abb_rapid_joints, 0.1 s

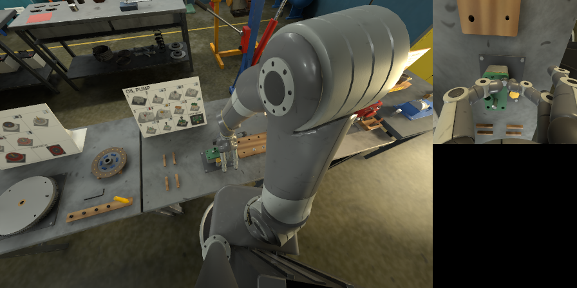R joints -41 14 -13 139 -2 32 171, 363 170 86, 0 0 -100, -92 -40 0, 5, tips 0 -16 158, 30 95 176, 0 13 161, -30 94 176. Torso joints 759. Base. Head 8 60. Camera 6 166 791, 50 7 -87, 14 -99 0
MoveAbsJ [-40.9,13.8,-12.5,138.6,-1.6,32.5,171.2], vmax, fine, tool0;
g_MoveTo 5.3;
Set_thumb [0.0,-15.7,158.1];
Set_index [30.3,95.0,176.0];
Set_middle [0.0,13.0,160.6];
Set_ring [-30.3,94.5,175.9];
Set_torso [758.8];
Set_base [0.0,0.0,0.0];
Set_head [8.0,60.0];

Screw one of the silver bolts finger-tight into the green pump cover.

MoveAbsJ [-40.6,13.8,-12.1,138.6,-1.8,32.4,169.0], vmax, fine, tool0;
g_MoveTo 8.2;
Set_thumb [0.0,-17.7,158.1];
Set_index [30.3,94.4,176.8];
Set_middle [0.0,15.0,160.6];
Set_ring [-30.3,95.1,176.1];
Set_base [0.1,0.0,0.0];
Set_head [8.0,59.9];
